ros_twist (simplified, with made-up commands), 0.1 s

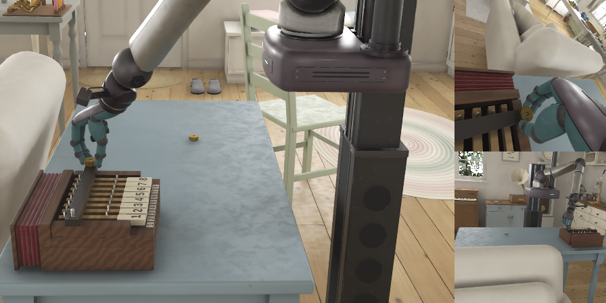R 512 113 902, -1 0 -100, 78 -63 -1, 19, tips 17 28 124, 23 63 125, 7 61 124, -10 43 56, -22 42 51. Base. Camera 297 1425 1431, -5 -93 -36, -100 4 2

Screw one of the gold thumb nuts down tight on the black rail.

twist: {linear: {x: 0.001, y: 0.004, z: 0.000}, angular: {x: 0.00, y: -0.05, z: -2.02}}
gripper: {position: 0.004}
thumb: {thumb_x: -0.005, thumb_y: 0.020, thumb_z: -0.003}
index: {index_x: 0.000, index_y: 0.000, index_z: 0.000}
middle: {middle_x: 0.000, middle_y: 0.000, middle_z: 0.000}
ring: {ring_x: 0.000, ring_y: 0.000, ring_z: 0.000}
little: {little_x: 0.000, little_y: 0.000, little_z: 0.000}
cmd_vel: {linear: {x: 0.000, y: -0.001}, angular: {z: -0.01}}
